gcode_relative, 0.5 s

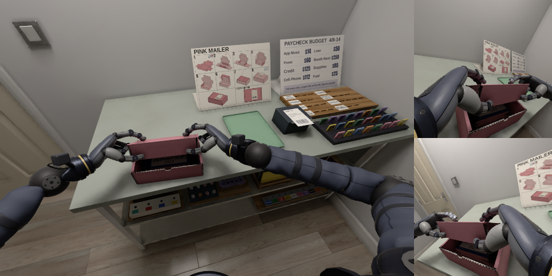R 516 -35 928, 14 89 -44, 96 -1 29, 48, tips 17 19 124, 23 79 126, 7 85 125, -10 43 56, -22 42 51. L 524 119 929, 6 -90 -44, -95 8 -29, 48, tips 17 -19 124, 23 -79 125, 7 -84 125, -10 -43 56, -22 -42 51. Base. Head -12 45. Camera 130 -16 1329, 70 -14 -70, -20 -98 0

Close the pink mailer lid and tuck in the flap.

T1 G91 G1 X-11.9 Y0.9 Z-24.5 A-3.3 B-12.9 C-0.6 S33.0
T1 M100 (thumb) 0.1 1.8 -0.1
T1 M100 (index) 0.2 -3.2 -1.0
T1 M100 (middle) 0.3 -1.7 -0.2
T2 G91 G1 X-11.3 Y-0.2 Z-24.8 A1.7 B-13.1 C1.1 S24.2
T2 M100 (thumb) 0.9 -0.5 0.1
T2 M100 (index) 0.0 4.0 0.2
T2 M100 (middle) 0.1 -0.1 0.5
